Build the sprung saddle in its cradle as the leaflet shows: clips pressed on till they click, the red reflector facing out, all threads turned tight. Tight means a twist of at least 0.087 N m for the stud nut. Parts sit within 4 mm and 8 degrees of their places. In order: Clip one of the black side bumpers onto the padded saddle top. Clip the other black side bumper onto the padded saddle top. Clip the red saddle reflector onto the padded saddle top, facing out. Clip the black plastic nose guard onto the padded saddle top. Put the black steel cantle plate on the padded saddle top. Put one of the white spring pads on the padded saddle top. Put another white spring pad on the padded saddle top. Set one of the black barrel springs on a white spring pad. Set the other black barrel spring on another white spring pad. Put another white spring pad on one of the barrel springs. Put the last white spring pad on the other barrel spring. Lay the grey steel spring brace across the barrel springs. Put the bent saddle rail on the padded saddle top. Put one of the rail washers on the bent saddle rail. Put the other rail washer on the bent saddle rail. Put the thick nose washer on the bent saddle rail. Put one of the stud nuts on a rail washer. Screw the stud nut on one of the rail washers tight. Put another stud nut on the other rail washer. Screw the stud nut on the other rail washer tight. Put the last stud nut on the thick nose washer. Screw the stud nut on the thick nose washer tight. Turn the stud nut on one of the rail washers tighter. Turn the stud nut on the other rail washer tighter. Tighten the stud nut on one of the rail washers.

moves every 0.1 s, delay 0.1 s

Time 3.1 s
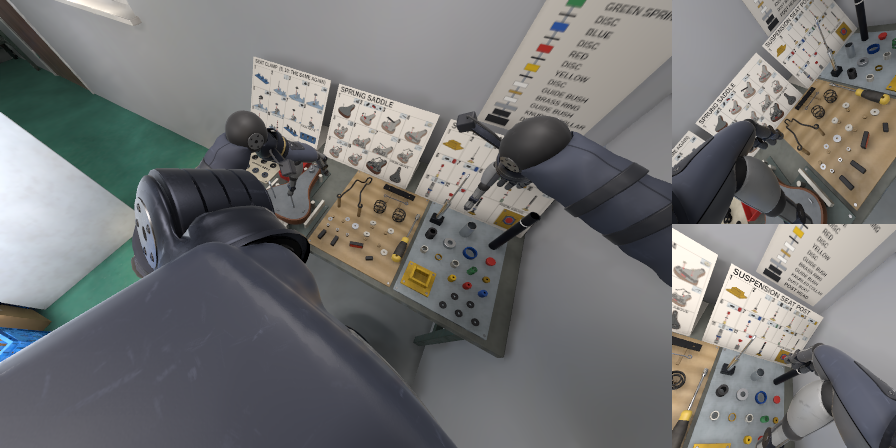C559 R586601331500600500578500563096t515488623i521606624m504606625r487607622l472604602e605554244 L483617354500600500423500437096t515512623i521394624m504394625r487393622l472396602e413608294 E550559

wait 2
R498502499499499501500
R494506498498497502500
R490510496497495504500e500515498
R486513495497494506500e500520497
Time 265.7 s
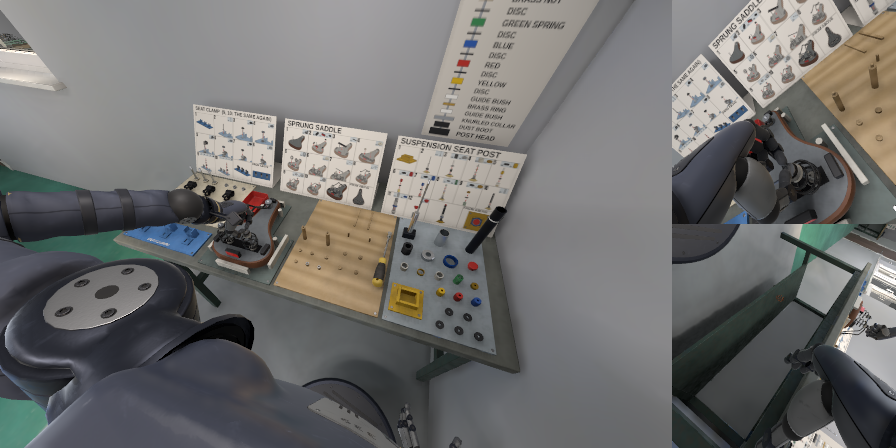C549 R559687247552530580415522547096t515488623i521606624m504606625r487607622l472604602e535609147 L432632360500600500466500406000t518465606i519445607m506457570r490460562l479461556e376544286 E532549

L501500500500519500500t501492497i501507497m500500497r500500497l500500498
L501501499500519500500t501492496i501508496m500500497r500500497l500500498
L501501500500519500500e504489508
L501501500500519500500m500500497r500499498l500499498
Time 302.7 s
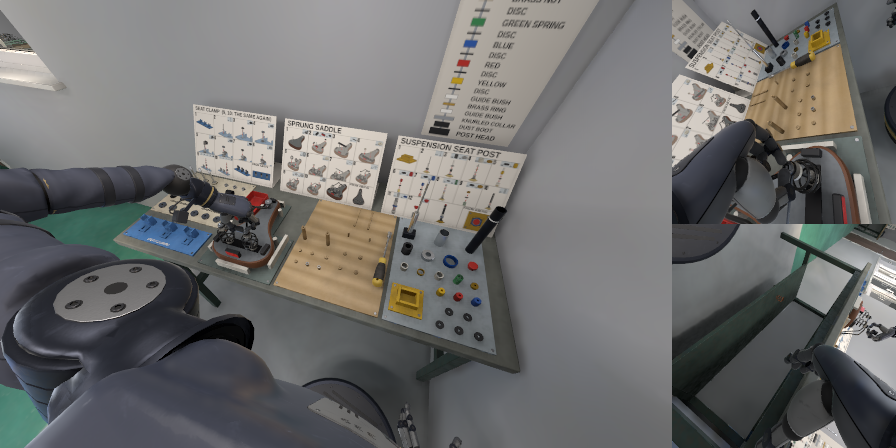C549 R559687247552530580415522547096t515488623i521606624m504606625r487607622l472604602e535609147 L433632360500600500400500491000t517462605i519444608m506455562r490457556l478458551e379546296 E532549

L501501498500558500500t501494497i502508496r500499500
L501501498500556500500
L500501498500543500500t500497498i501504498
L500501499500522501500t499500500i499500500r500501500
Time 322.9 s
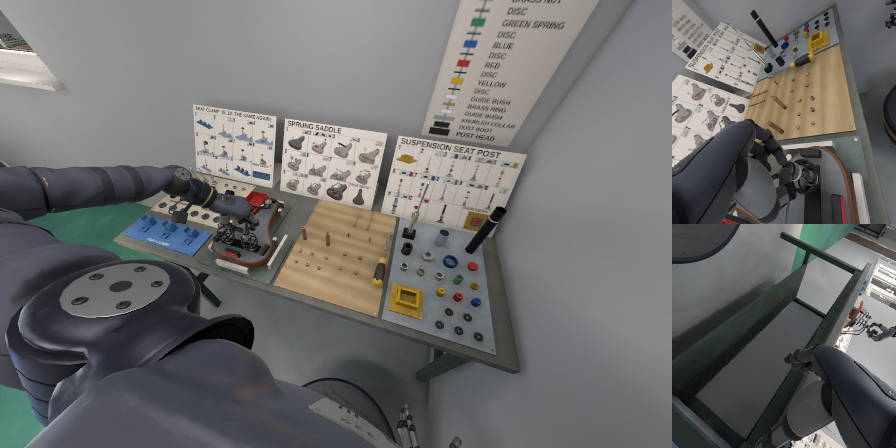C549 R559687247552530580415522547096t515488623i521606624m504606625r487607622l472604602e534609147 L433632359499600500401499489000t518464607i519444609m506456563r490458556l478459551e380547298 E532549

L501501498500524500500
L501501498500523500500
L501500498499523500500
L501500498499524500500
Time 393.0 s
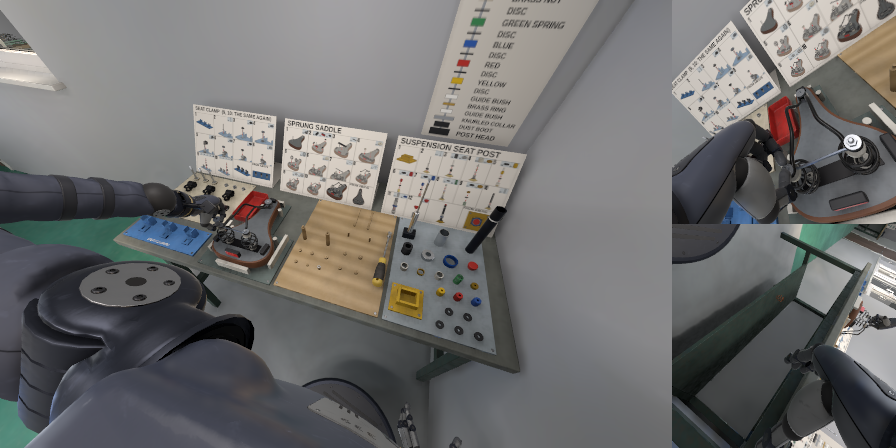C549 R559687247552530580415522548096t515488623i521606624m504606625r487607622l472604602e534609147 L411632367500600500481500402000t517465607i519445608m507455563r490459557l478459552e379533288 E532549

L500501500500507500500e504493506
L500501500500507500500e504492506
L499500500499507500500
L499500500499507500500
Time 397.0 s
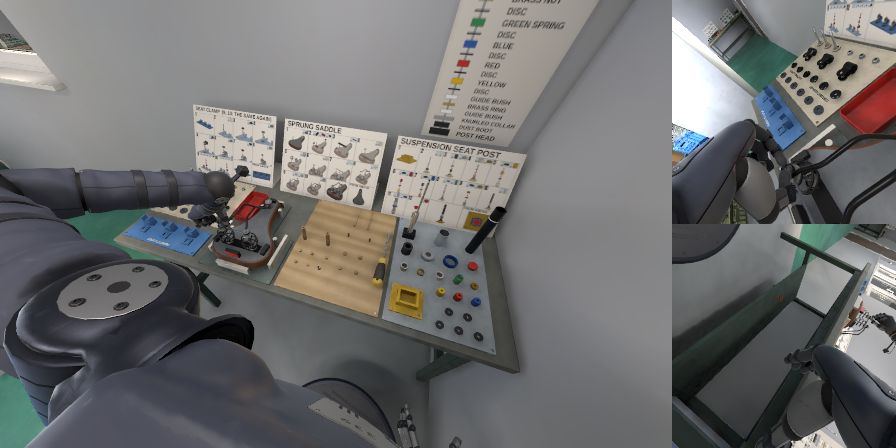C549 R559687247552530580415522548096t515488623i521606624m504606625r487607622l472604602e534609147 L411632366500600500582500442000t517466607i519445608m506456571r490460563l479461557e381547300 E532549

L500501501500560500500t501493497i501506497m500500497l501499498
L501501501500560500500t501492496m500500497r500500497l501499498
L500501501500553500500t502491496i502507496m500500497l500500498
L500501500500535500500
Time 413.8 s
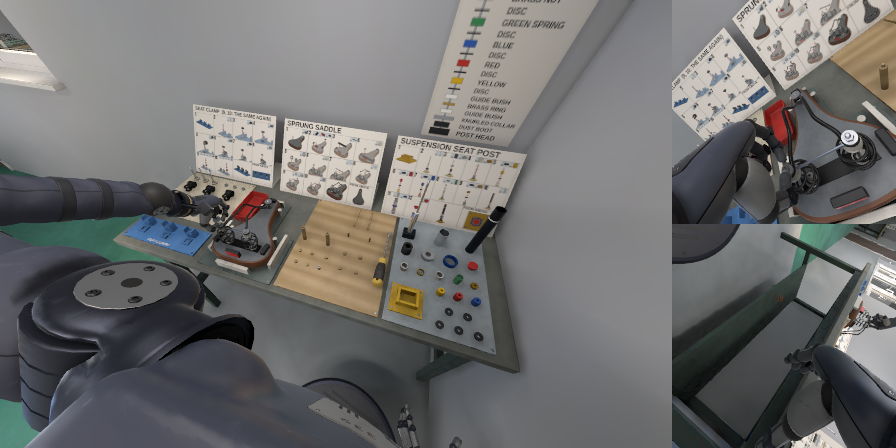C549 R559687247552530580415522547096t515488623i521606624m504606625r487607622l472604602e534609147 L411632367500600500481500402004t517467606i519439608m507456567r490460559l479460553e377537285 E532549

L499500500500491500500m500500506r500500503
L500500500500491500500m500499504r500500502l500499503
L500500500500490500500m500499503r500500502l500499503
L500500500500490500500r500500503
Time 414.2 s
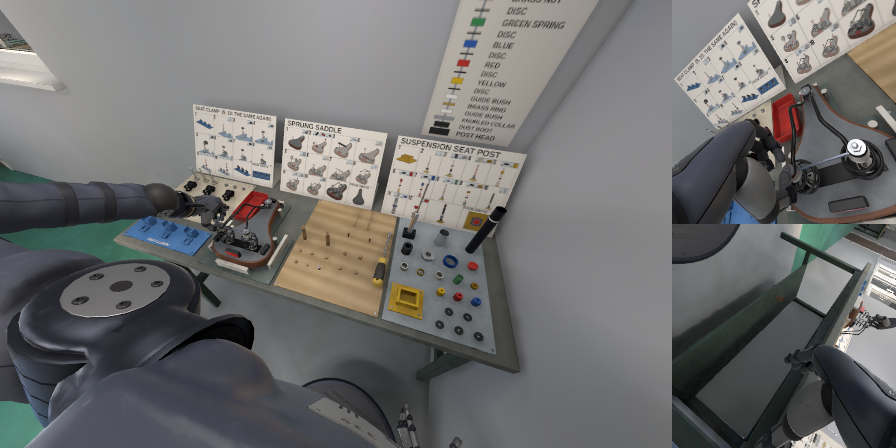C549 R559687247552530580415522547096t515488623i521606624m504606625r487607622l472604602e534609147 L411632367500600500495500400004t517467606i518439608m507456573r490460563l478460557e376540284 E532549

L500500499500484500500
L500499498500467500500r500500502l501501501
L500499499500451500500l501501501
L500499500500443500500
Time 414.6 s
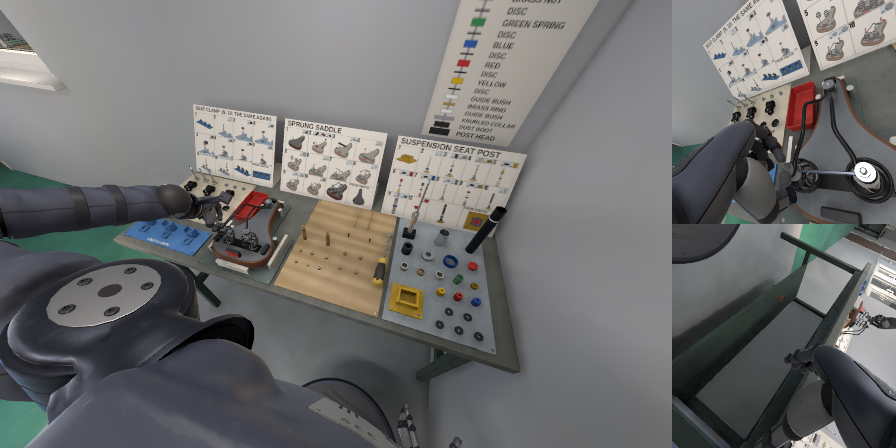C549 R559687247552530580415522548096t515488623i521606624m504606625r487607622l472604602e535609147 L411632366500600500530500405004t517467606i518439608m507456574r490460565l478460559e376543285 E532549

L501500499500441501500
L501501499499441501500
L501501498499442500500t500496500i500505500
L501501498499444500500
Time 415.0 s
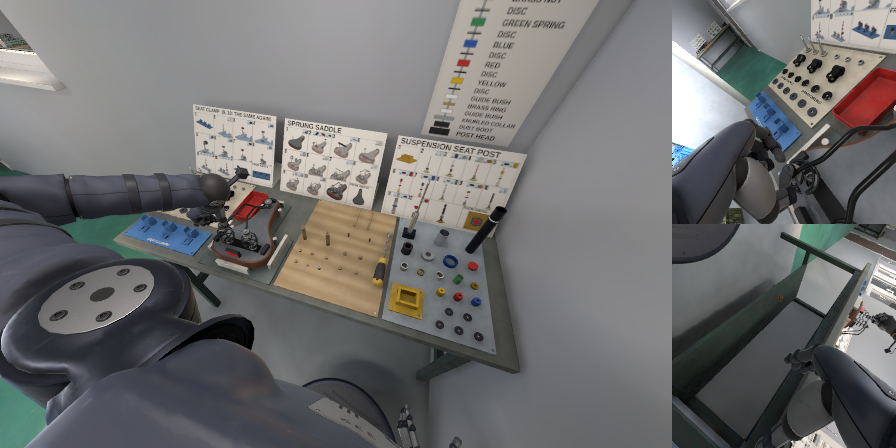C549 R559687247552530580415522548096t515488623i521606624m504606625r487607622l472604602e534609147 L411632366501600501596500471003t517466606i518440608m507456574r490460566l479461559e383552304 E532549

L502501498499452501500t500498500i500505500
L501501499499471501500t501502500i501505500
L500502500499496500500t501501499i500501499
L499501500499525499500t501497498i501504497m500500498r500500499l500500499
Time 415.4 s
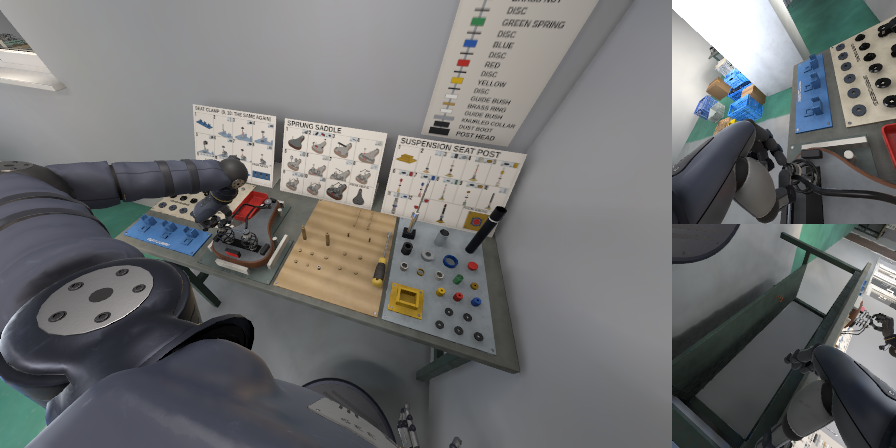C549 R559687247552530580415522547096t515488623i521606624m504606625r487607622l472604602e534609147 L411632365499600501599500513001t517466607i519445608m507456574r490460566l479461559e388555312 E532549

L500501500499546500500t501494497i501506496m500500497r500500497l500500497
L500500500500556500500t501493497e479488464
L500500501500558500500t501493496m500500497r500500497
L500500501500559500500i501507496m500500497r500500497l501499498e481486454
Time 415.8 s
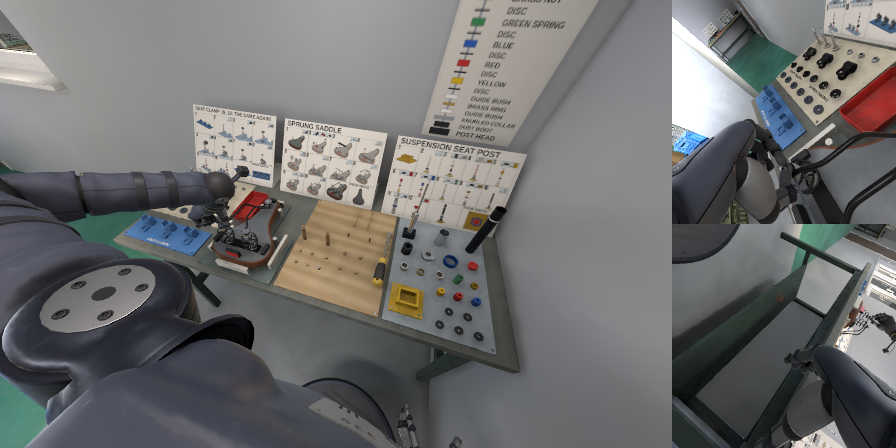C549 R559687247552530580415522548096t515488623i521606624m504606625r487607622l472604602e534609147 L411632366500600500581500442001t518466606i519444608m507456571r490460563l479461557e380550299 E532549

L500500501500559500500m500500497l501499498
L501500501500557500500t500491496i502508496m500500497r500500497l501499498
L501500501500552500500t499492496m500500497r500500497l500500498
L501500501501537499500
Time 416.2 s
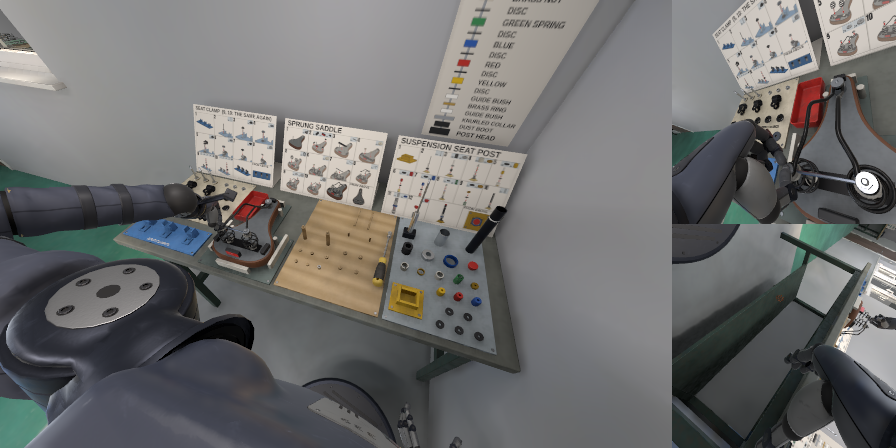C549 R559687247552530580415522548096t515488623i521606624m504606625r487607622l472604602e535609147 L411632367499600499512499401000t519465606i519444608m507456567r491460559l479460554e376542285 E532549

L500500501501522499500t499493497m500500497r499499497l500500498
L500500501500515499500
L500500501500514500500t499494497m500500497l500499498
L500500501500513500500i500507496m500499498r500499499
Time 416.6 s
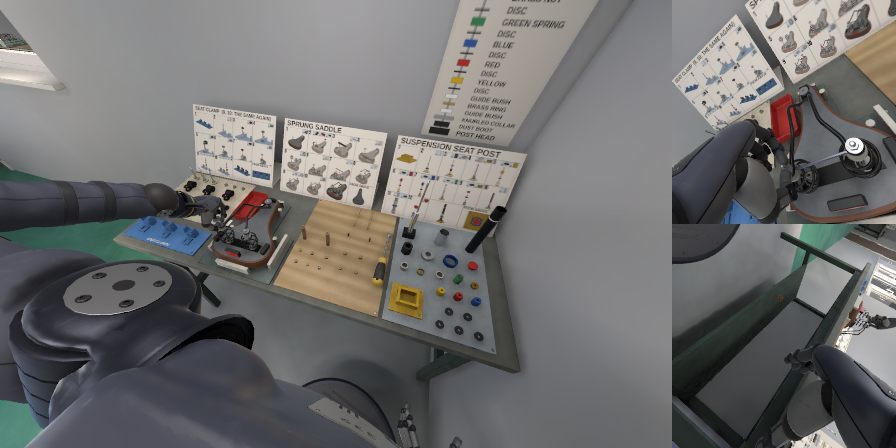C549 R559687247552530580415522548096t515488623i521606624m504606625r487607622l472604602e534609147 L411632367500600500484500401000t519465606i520444608m507456564r490459557l479459552e377537285 E532549

L500501501500513500500t499495497i500506496l500499499
L500501500500514499500t499494497i500507496r500498499e507485512
L499500501500513500500t499495498i501505497r500499500
L499500501501508500500t500499499i501502499r500501500
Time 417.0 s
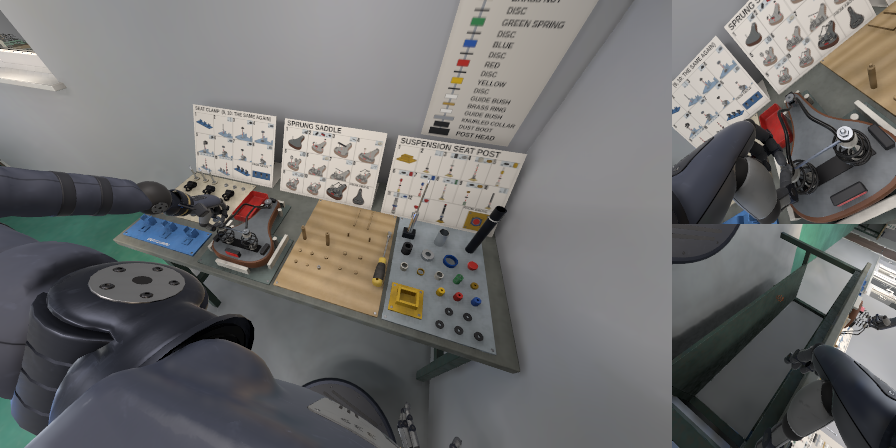C549 R559687247552530580415522548096t515488623i521606624m504606625r487607622l472604602e534609147 L411632367500600500468500405001t519466606i518444608m507455563r490458556l478458551e379532289 E532549

L499500501501502500500t499501500i500499500
L500501500500496500500t499502500i500497500r500501500
L500500499499492500500t499503501i500496500e499502498
L501500499500490500500t500501500i500495500m500501504r500501502l500501501
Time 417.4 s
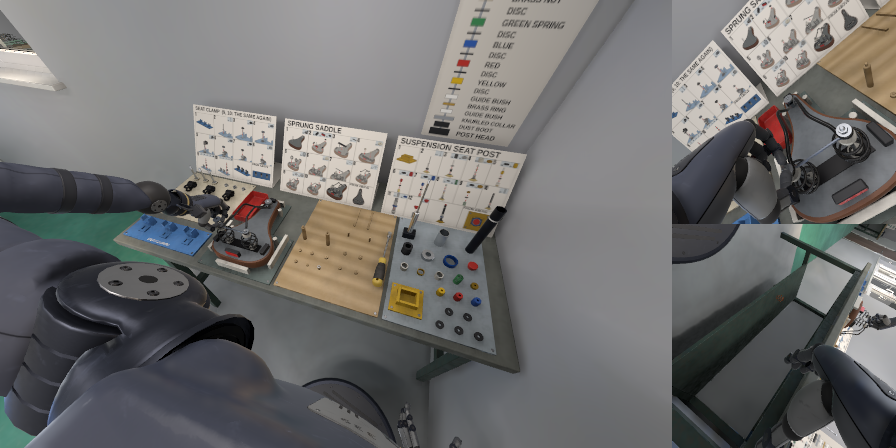C549 R559687247552530580415522548096t515488623i521606624m504606625r487607622l472604602e534609147 L411633367500600500469500405004t519468607i519442608m507455563r490459556l478458551e380531290 E532549

L500499500500489500500t499499500i499497500m500502507r500499504l500500503
L500499500500489500500m500502507r500501505l500501504e495511493
L499500499500489500500m499500506l501503504
L500500500500489500500m499499505r500502504l501502505
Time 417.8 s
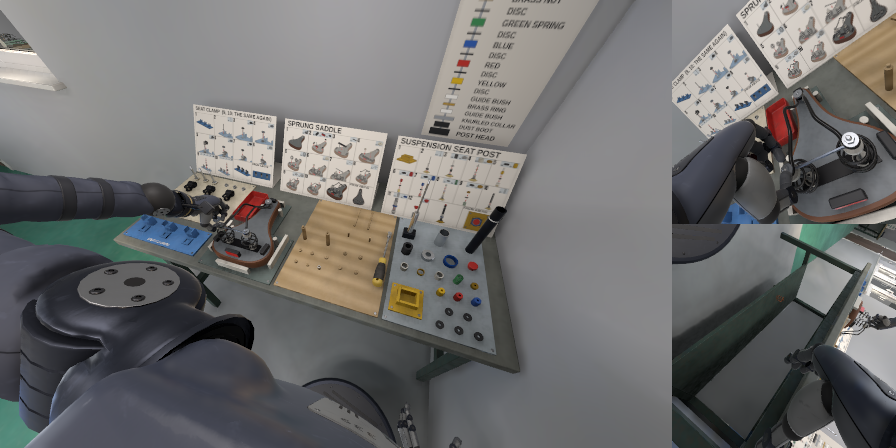C549 R559687247552530580415522547096t515488623i521606624m504606625r487607622l472604602e534609147 L411633367500600500485500401004t518467607i518439608m507457570r490460561l478460555e378536286 E532549

L501500500500489500500
L500500500500489500500r500500502l500499503
L500500500500486500500r500500502l500500502
L500499499500470500500i500501499m500500501
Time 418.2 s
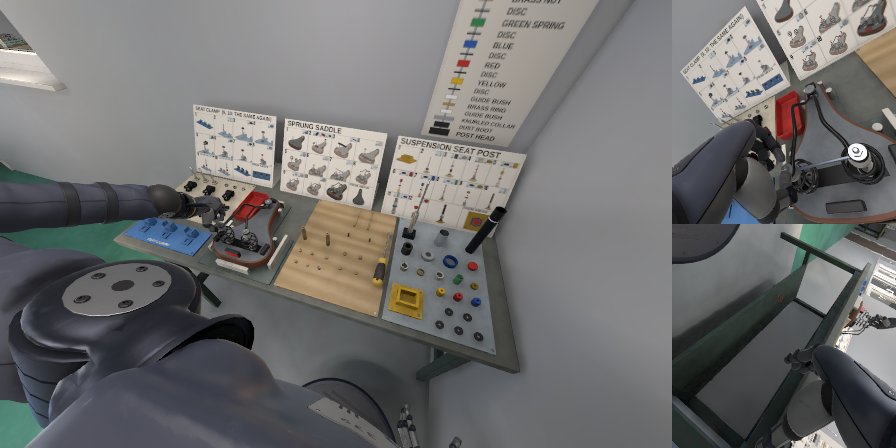C549 R559687247552530580415522548096t515488623i521606624m504606625r487607622l472604602e534609147 L411633367500600500500500400004t518467607i518438608m506456573r490461564l479461559e377539285 E532549

L500499499500452500500r500500502
L500499499500443500500r500499501
L500500499500441501500
L501501499499441501500
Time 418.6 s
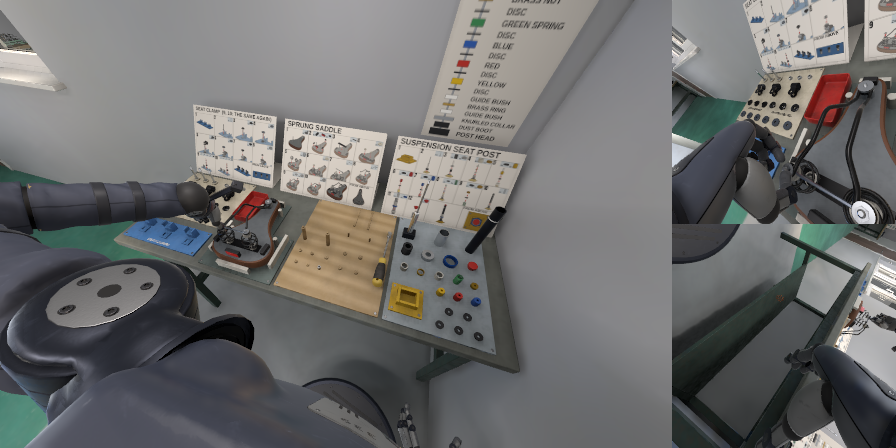C549 R559687247552530580415522548096t515488623i521606624m504606625r487607622l472604602e534609147 L411632366501600501564500423004t518467607i518439608m506457574r490460566l479461560e378546291 E532549

L501501498499442500500t500496500i501504500
L501501498499444500500i501505500
L502501498499449501500t500496500
L502501499499467501500t500502500i500505500
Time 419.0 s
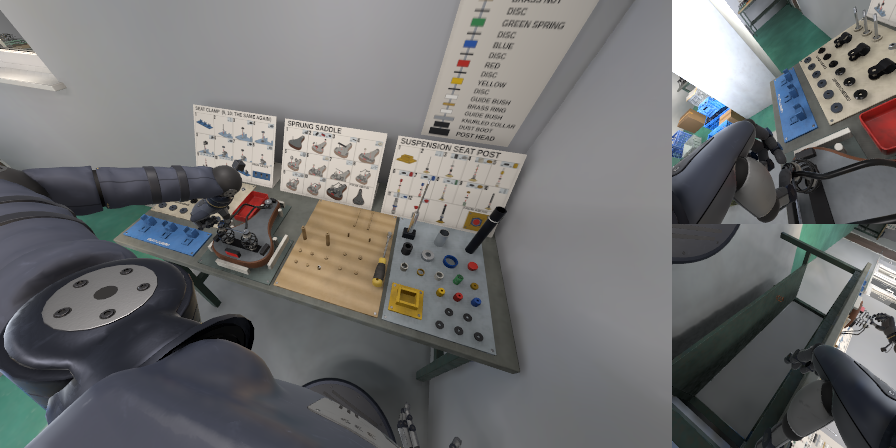C549 R559687247552530580415522547096t515488623i521606624m504606625r487607622l472604602e534609147 L411632366500600501600500505000t517464607i519443608m506456574r490460566l479461560e387554311 E532549

L501501499499490500500t500501499i500501499
L499501500499520499500t501498497i501504497m500500499r500500499l500500499
L499501500499544500500t501494496i501506496m500500497r500500497l501500497
L500500500500555500500t501493496i501507496
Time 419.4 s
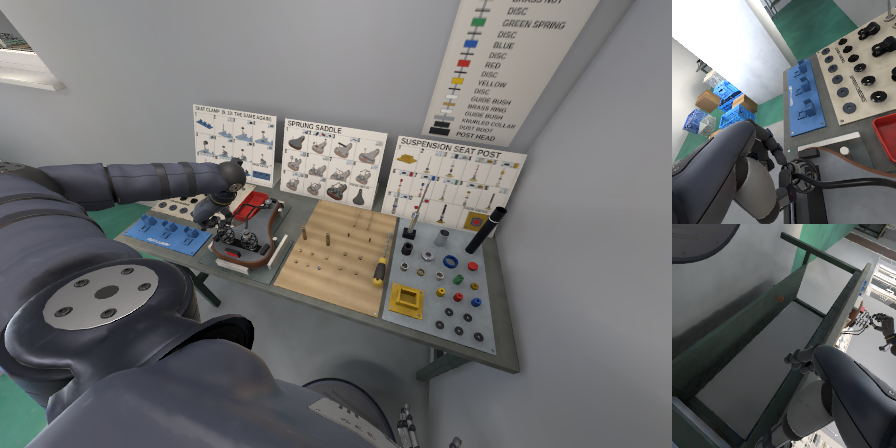C549 R559687247552530580415522548096t515488623i521606624m504606625r487607622l472604602e534609147 L411633366500600500599500484000t518465606i519443607m506456573r490460565l479461559e385553308 E532549

L500500501500557500500i501508497m500500497r500500497
L500500502500559500500t500493497m500500497r500500497l501500497e483481459
L500500501500560500500m500500497
L501501501500559500500i502508496m500500497r500500497
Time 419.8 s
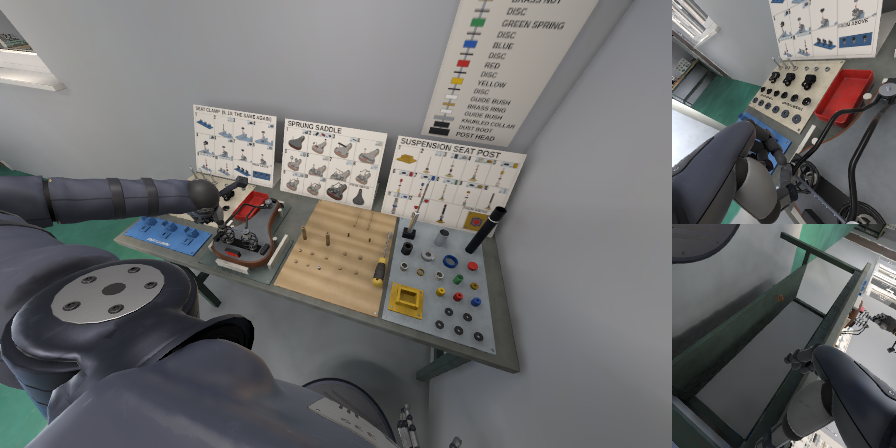C549 R559687247552530580415522548096t515488623i521606624m504606625r487607622l472604602e534609147 L411633367500600500552500415000t519465606i518443609m506456569r491460561l480461555e378545292 E532549

L500500500500555500500i502508495m500500497r500500497l500500498
L499500500500538500500e499485488
L498500501501519499500t498494497m500500497r499499498l500499498
L498500501501509499500
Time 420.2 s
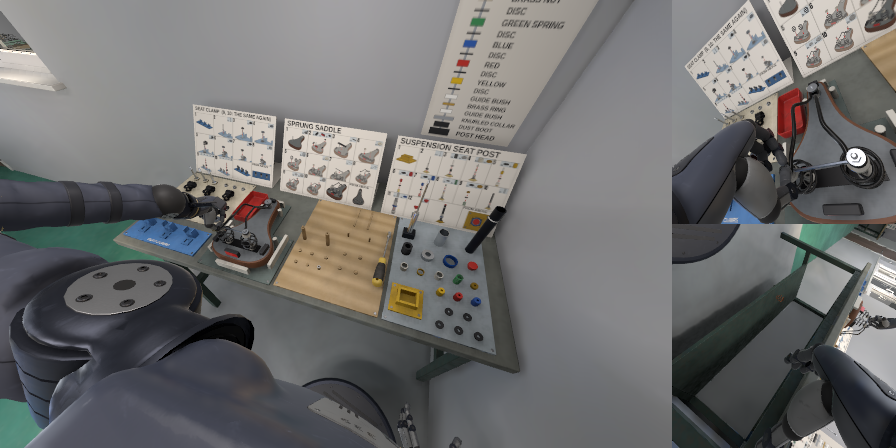C549 R559687247552530580415522547096t515488623i521606624m504606625r487607622l472604602e534609147 L411633367500600500498500400000t520464606i519444609m506456566r491460558l479461553e377538286 E532549

L498500501500508500500
L498500501500508500500t499493497i501507496m500499498r500499499l500499499
L497500501500507500500i500504499
L497500501500507500500t499494498r500499499l500499499
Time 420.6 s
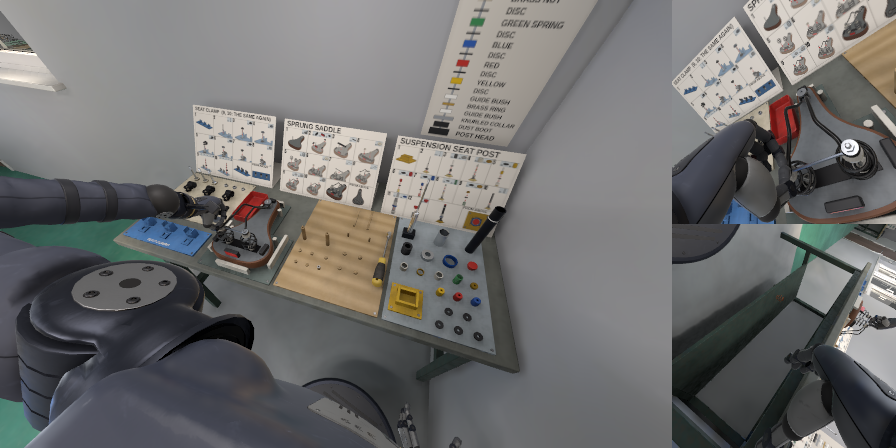C549 R559687247552530580415522548096t515488623i521606624m504606625r487607622l472604602e534609147 L412633367500600500486500401000t520461605i520450605m506455563r490459557l479459552e378536287 E532549

L497500501500506500500i500504499r500499499l500499499
Lt499494497i501505498
Lt499493497r500499499
L499500500500500500500r499499499
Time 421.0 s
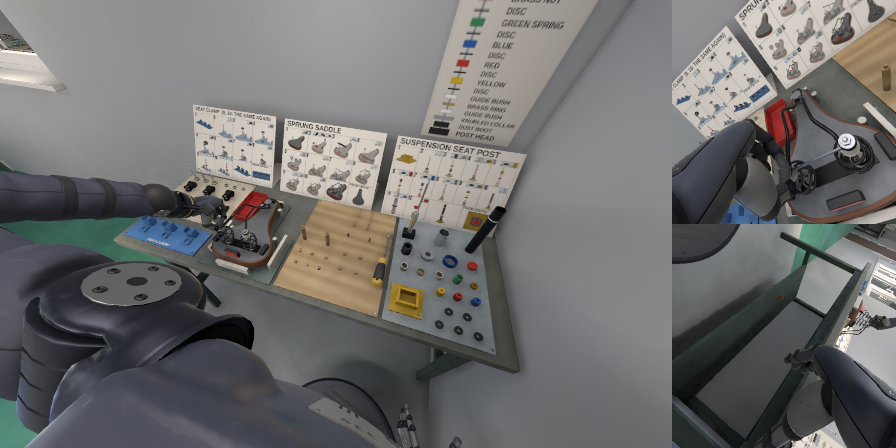C549 R559687247552530580415522548096t515488623i521606624m504606625r487607622l472604602e534609147 L412633367500600500480500402000t520461605i520450606m506455563r490458556l478458551e378534288 E532549

hold
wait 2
Lt499494496
Lt499495497i501504498m500499499r500499499
Lt498500499i500499500l500499499
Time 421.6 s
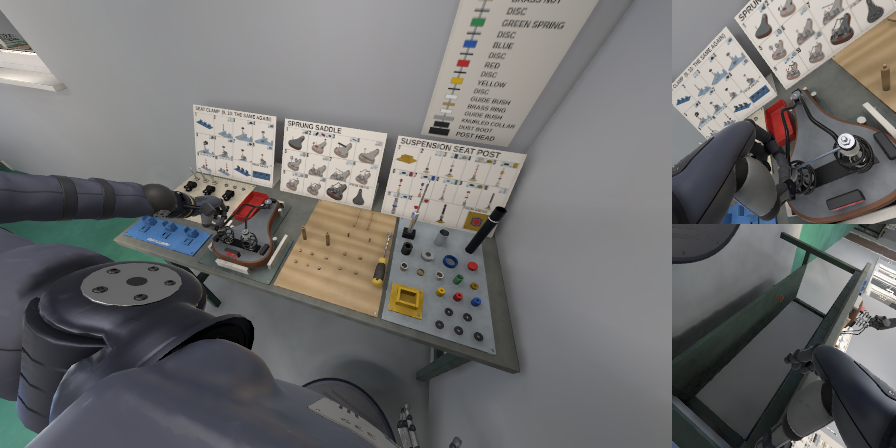C549 R559687247552530580415522548096t515488623i521606624m504606625r487607622l472604602e534609147 L412633366499600500480500402000t520460606i520450606m506455563r489457556l478458551e378534287 E532549

Lt498501499m500500501r500500501l500500501
Lt499498498i500501499m500501504r500501503l501501503
Lt499494497i500505497m500501503l501501502
Li501506497m500500501r500500501
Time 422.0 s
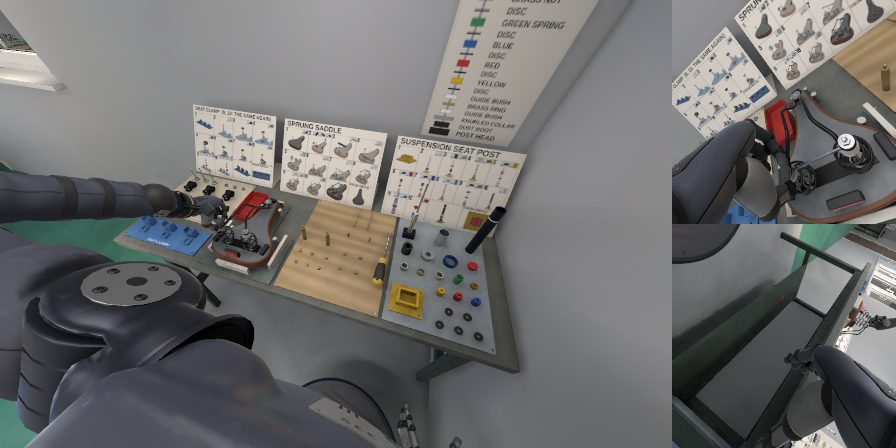C549 R559687247552530580415522548096t515488623i521606624m504606625r487607622l472604602e534609147 L412633366499600500480500402000t519461605i520449607m506455564r490457557l478458552e378534287 E532549

Lt499493497m500500498r500499499l500500499
Lr500499498
Lm500500498l500500499
Lt499493497i499506497l500499499
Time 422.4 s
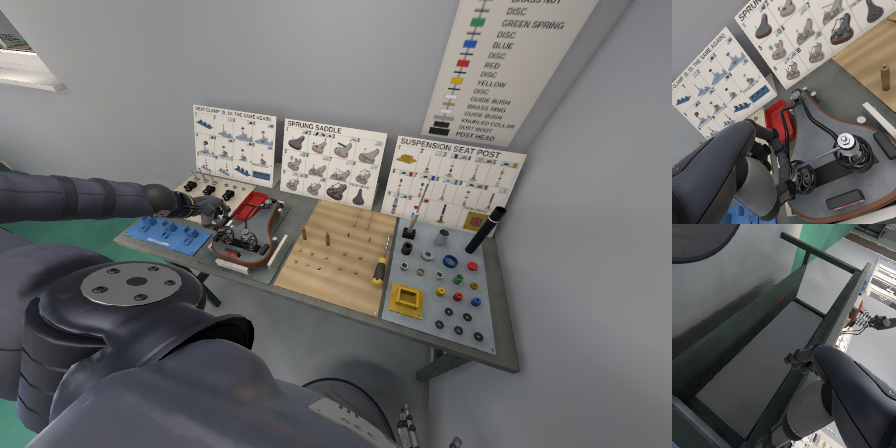C549 R559687247552530580415522548096t515488623i521606624m504606625r487607622l472604602e534609147 L412633366499600500480500402000t519460605i522450607m506455564r490457557l478459552e378534287 E532549

L499501501
hold
Lt499495498i499504498m500499499r500499499l500500499
Lt499499499i499501499
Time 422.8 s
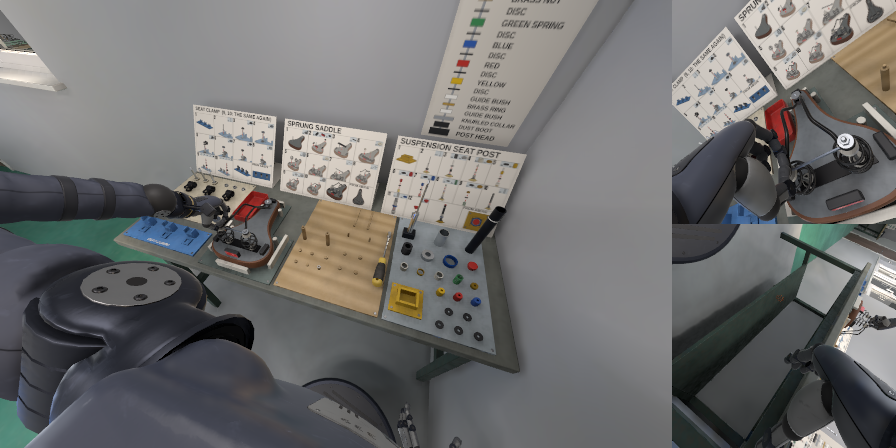C549 R559687247552530580415522548096t515488623i521606624m504606625r487607622l472604602e534609147 L412633366499600501480500402000t519460606i521450607m506455563r490457556l478458551e378534287 E532549

Li499500500m500500502r500501501l501501501
Lt500496498i501503498m500501504r500502503l501501503
Lt500492496i501506497m500501503r500501502l501501502
Lm501500500
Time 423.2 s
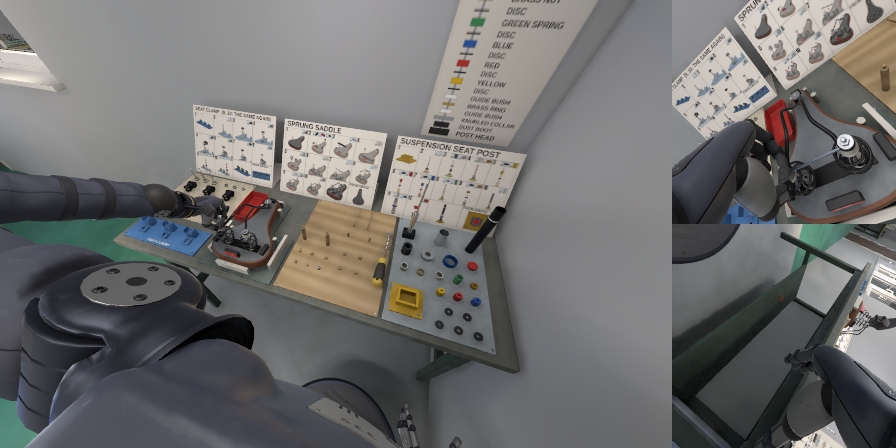C549 R559687247552530580415522548096t515488623i521606624m504606625r487607622l472604602e534609147 L412633366499600501480500402000t519461606i520450607m506455565r490458558l478459552e378534287 E532549

Lt500492496m500500498r500499498l500499499
Li501506496
Ll500499499
hold
L499500500500500500500
Lm500499499
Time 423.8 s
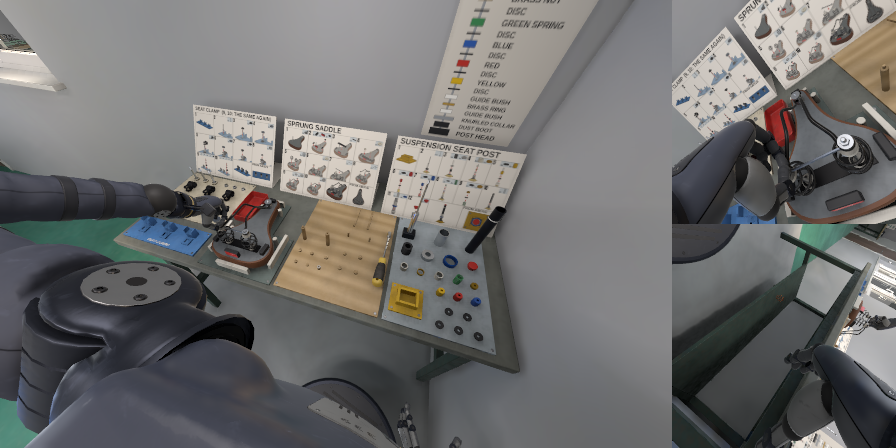C549 R559687247552530580415522548096t515488623i521606624m504606625r487607622l472604602e534609147 L412633366499600501479500402000t518460606i520450607m506455563r490457556l478458551e378534287 E532549

hold
hold
L500500500500500500500
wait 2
Lt500493496
Li501505497
Lt500497497i501502498m500500502r500501501l501501501
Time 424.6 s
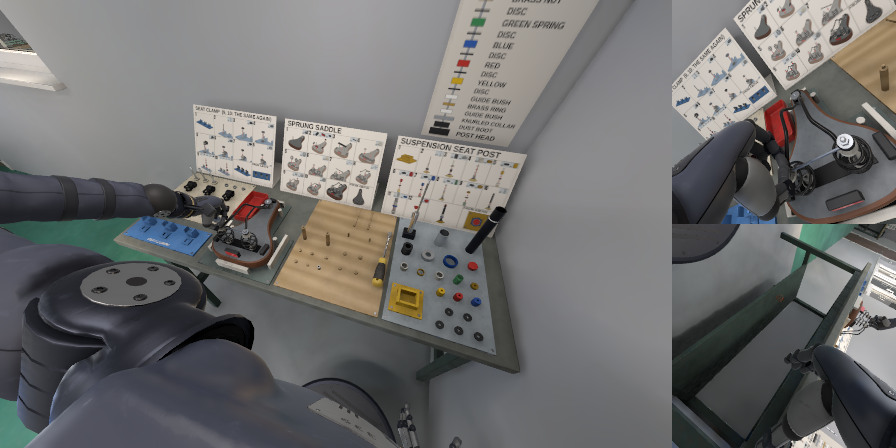C549 R559687247552530580415522548096t515488623i521606624m504606625r487607622l472604602e534609147 L412633366499600501479500402000t518460606i520450607m506454563r490457556l478458551e378534287 E532549

Lt499503499i499494500m500502507r500502504l501503503
Lt499508500i499488501m500501507r500501506l501502507
Lt499509502i498488502m500502508r500501505l500501504
Li498493501m500500506l500500503
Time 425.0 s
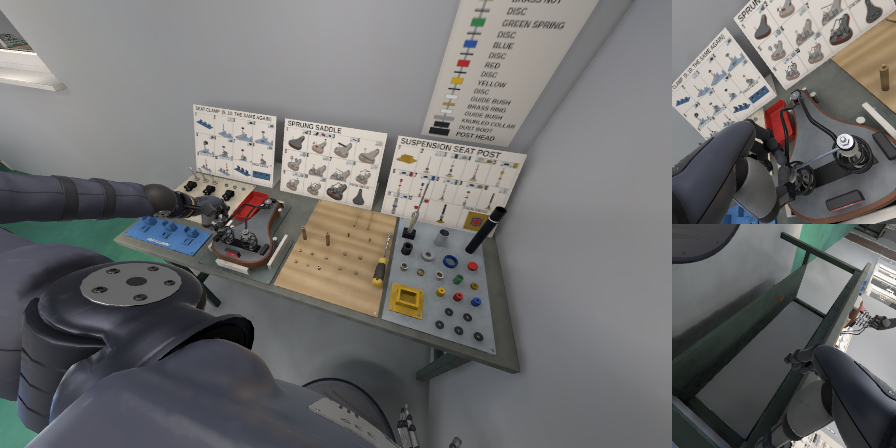C549 R559687247552530580415522548096t515488623i521606624m504606625r487607622l472604602e534609147 L412633366499600501479500402000t518464605i519442607m506456569r490459561l479461556e378534287 E532549

L500500500500498500500t500503501i499498500r500500502l500500502
L497500500499485499500t500500499r500500502
L494500500499470499500t500499500m500500501r500500502
L495499501500461500500t500499500r500500502l501500501
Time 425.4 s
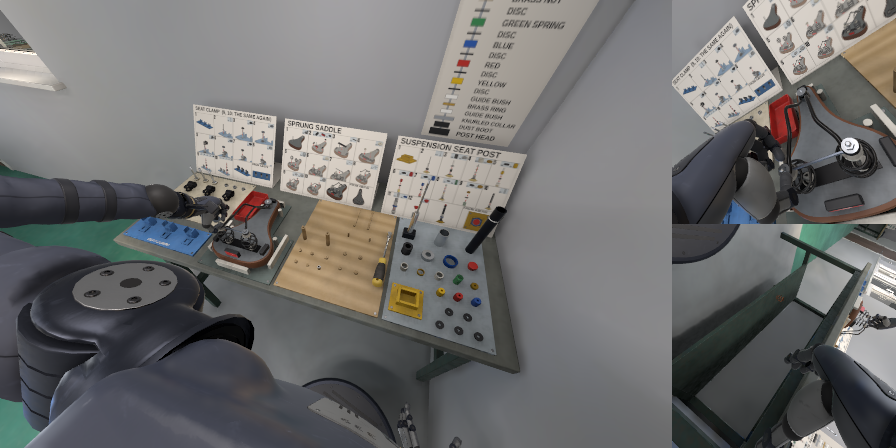C549 R559687247552530580415522548096t515488623i521606624m504606625r487607622l472604602e534609147 L411633366500600499501499400006t518469606i518437608m506456574r490459564l478461559e377538285 E532549

L498499500500458500500
L500500499500457500500r500501501
L501500499500457501500r500501501
L500500499500457501500
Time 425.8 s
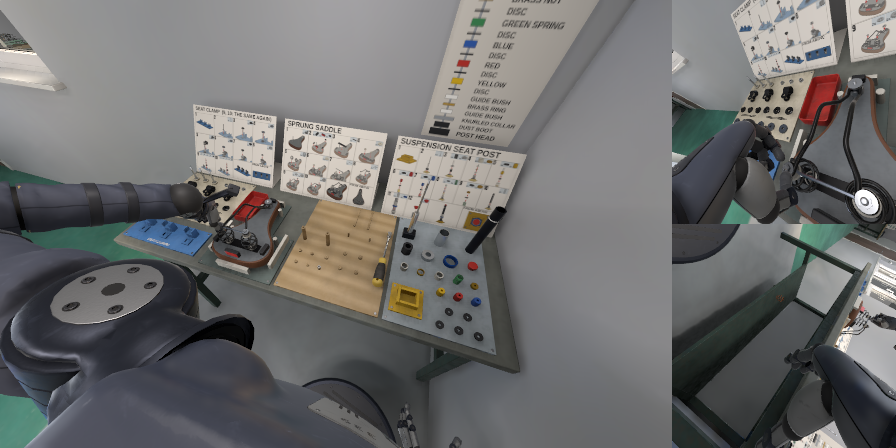C549 R559687247552530580415522547096t515488623i521606624m504606625r487607622l472604602e534609147 L410633366501600500560500420006t518468607i518437608m506457574r490460566l479461559e378545292 E532549

L500501499499459501500t500498500i500501500
L500501499499473501500t500496500i500504500
L501500500499489501500
Lt500497500i500504500
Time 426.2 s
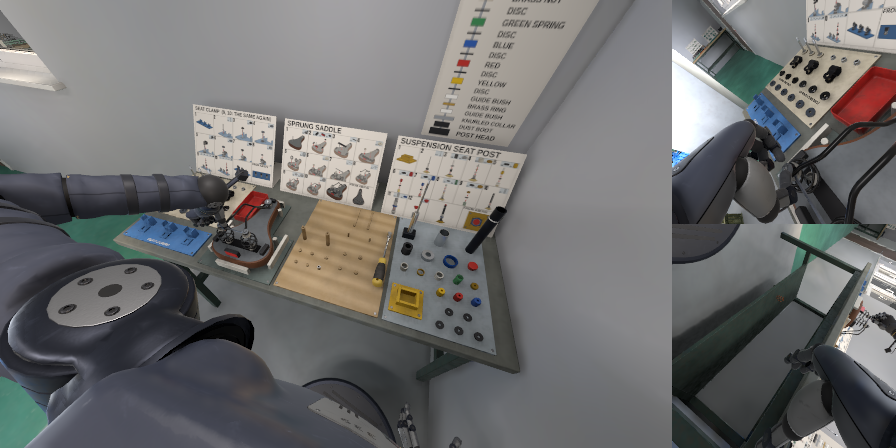C549 R559687247552530580415522547096t515488623i521606624m504606625r487607622l472604602e534609147 L410633366500600500587500450002t517465607i518440608m506457574r490460566l479461559e381550300 E532549

L500500499t500503500i500504500
Li500504500
Li501504500
Li501504500
